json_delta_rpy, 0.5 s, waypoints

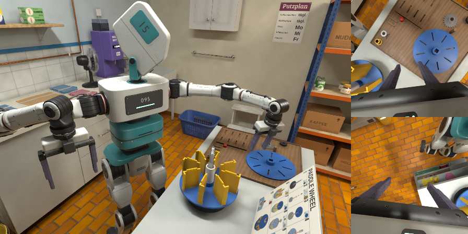R 328 -383 261, 0 0 -100, 0 100 0, 128. L 528 429 183, -23 8 -97, 36 93 -1, 63. Base. Camera 974 -443 768, -72 54 -44, 59 80 3

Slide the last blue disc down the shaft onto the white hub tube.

{"right": {"position": {"x": -0.3, "y": 0.0, "z": -0.5}, "rotation": {"roll": 0.0, "pitch": 0.1, "yaw": 0.0}}, "left": {"position": {"x": 11.8, "y": 132.0, "z": -62.6}, "rotation": {"roll": 3.7, "pitch": 8.2, "yaw": -58.7}}, "base": {"forward": 0.1, "left": 0.0, "turn_left": 0.0}}
